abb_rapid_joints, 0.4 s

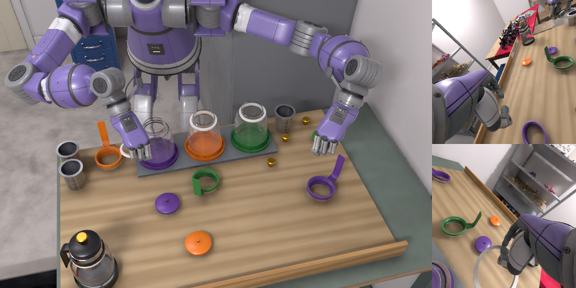R joints 100 28 -66 110 53 -79 40, 523 19 178, 4 2 -100, 82 57 4, 0, tips 18 36 106, 19 52 108, 6 44 65, -10 42 57. L joints 97 70 -43 63 98 -84 -45, 531 498 233, 0 0 -100, -82 58 0, 10, tips 18 -30 106, 18 -65 108, 6 -44 74, -10 -40 66. Torso joints 400. Base. Camera 1328 247 1125, -67 -2 -74, -3 100 0
T_ROB_R: MoveAbsJ [100.0,28.4,-66.5,110.3,53.1,-78.7,40.5], vmax, fine, tool0;
T_ROB_R: g_MoveTo 0.0;
T_ROB_R: Set_thumb [17.7,36.3,106.3];
T_ROB_R: Set_index [19.4,52.4,107.7];
T_ROB_R: Set_middle [6.5,44.3,64.7];
T_ROB_R: Set_ring [-9.9,42.3,57.3];
T_ROB_L: MoveAbsJ [97.5,70.5,-43.1,63.2,97.9,-84.4,-45.3], vmax, fine, tool0;
T_ROB_L: g_MoveTo 9.7;
T_ROB_L: Set_thumb [17.6,-29.6,106.4];
T_ROB_L: Set_index [18.1,-64.9,108.1];
T_ROB_L: Set_middle [6.0,-43.6,73.9];
T_ROB_L: Set_ring [-9.7,-39.8,65.6];
Set_torso [399.9];
Set_base [0.0,0.0,0.0];

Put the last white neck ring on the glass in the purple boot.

T_ROB_R: MoveAbsJ [98.1,28.0,-66.3,127.1,51.0,-82.7,46.5], vmax, fine, tool0;
T_ROB_R: Set_thumb [18.3,39.9,104.4];
T_ROB_R: Set_index [20.0,48.9,105.8];
T_ROB_R: Set_middle [6.5,44.7,64.5];
T_ROB_R: Set_ring [-9.9,43.0,57.0];
T_ROB_L: g_MoveTo 10.0;
T_ROB_L: Set_thumb [17.5,-29.5,106.4];
T_ROB_L: Set_index [18.1,-64.6,107.6];
T_ROB_L: Set_middle [5.7,-43.7,73.6];
T_ROB_L: Set_ring [-9.7,-40.1,65.0];
Set_base [-0.1,-0.1,0.0];
